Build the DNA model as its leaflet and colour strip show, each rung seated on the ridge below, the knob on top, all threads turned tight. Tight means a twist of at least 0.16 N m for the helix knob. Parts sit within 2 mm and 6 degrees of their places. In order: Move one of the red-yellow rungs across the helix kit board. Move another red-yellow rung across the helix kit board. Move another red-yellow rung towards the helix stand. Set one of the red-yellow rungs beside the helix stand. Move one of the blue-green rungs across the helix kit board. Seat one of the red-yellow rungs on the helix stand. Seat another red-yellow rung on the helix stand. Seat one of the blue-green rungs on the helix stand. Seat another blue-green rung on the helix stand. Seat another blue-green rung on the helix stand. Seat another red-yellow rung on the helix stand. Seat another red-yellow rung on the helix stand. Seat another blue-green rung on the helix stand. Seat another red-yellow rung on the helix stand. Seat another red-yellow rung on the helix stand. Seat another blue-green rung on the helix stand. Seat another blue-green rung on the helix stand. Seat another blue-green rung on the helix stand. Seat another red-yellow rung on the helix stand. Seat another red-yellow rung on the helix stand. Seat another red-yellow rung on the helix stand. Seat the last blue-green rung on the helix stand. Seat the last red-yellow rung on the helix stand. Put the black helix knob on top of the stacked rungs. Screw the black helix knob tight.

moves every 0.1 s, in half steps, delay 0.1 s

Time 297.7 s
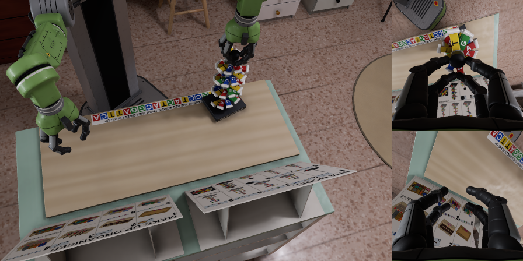C561 R435702352504600497567500575033t519476646i518524647m482524647r482476646e420661427 L547695421500600500600500503025t519520646i518479646m482493646r482504646e508653484

L491498505498550501500
L483498507500594500500
L481498510499616498500
L483498514500622500500
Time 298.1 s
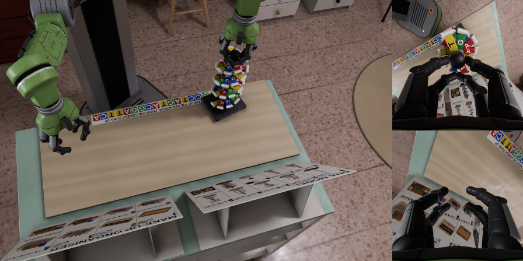C561 R435702352504600497567500575033t519476646i518524647m482524647r482476646e420661427 L546695421500600500598500479024t519519646i518479646m482493646r482504646e507652485

L486498517500622500500e492488514
L490498519500614500500e493500513
L494498515500572500500e497504506
L498498508500528500500e500500500
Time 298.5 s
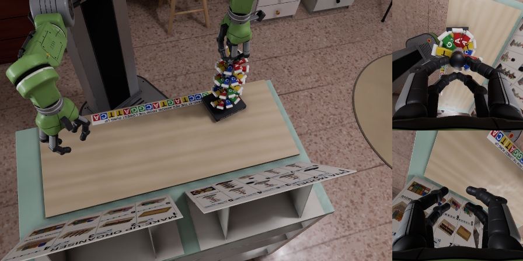C561 R435702352504600497567500575033t519476646i518524647m482524647r482476646e420661427 L542695423500600500547500412024t519519646i518479646m482493646r482504646e504650489

L500498504
hold
L500498504500500500500
L498498505500514500500t499485494i500521492m500520489r500479488e502504499
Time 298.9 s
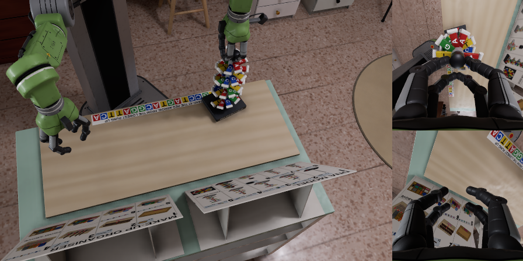C561 R435702352504600497567500575033t519476646i518524647m482524647r482476646e420661427 L542695424500600500526500404024t519519646i518479646m482493646r482504646e504650489

L498498508500528500500t499488495i500517494m500516492r500483491
L499498510500534500500t500492497i500510497m500510495r500489495
L499498510500536500500t500491497i500512497m500512495r500487494
L500498509500536500500t500489496i500513496m500513494r500486493
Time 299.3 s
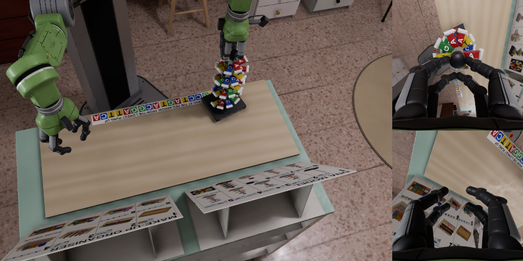C561 R435702352504600497567500575033t519476646i518524647m482524647r482476646e420661427 L542695425500600500507500400025t519520646i518479646m482493646r482504646e504650490

L500498509500536500500t499488496i500515495m500515493r500484492
L500498509500536500500t499487495i500518493m500518491r500482490
L500498509500536500500t499486495i500519493m500519491r500481490
L500498509500536500500t499484494i500521492m500521489r500478488
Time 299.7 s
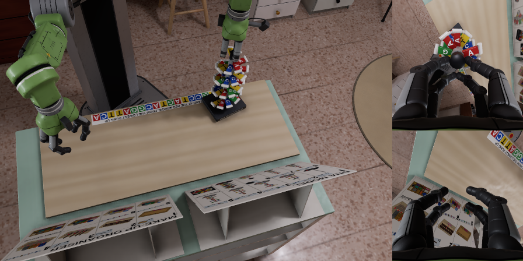C561 R435702352504600497567500575033t519476646i518524647m482524647r482476646e420662427 L542695426500600500481500402024t519519646i518479646m482493646r482504646e504649491

L500496509500536500500t500482493i500523491m500523487r500476486
L500496509500536500500i500524490m500524486r500476485
L502496508497534499500r500476485
L502496508497528499500
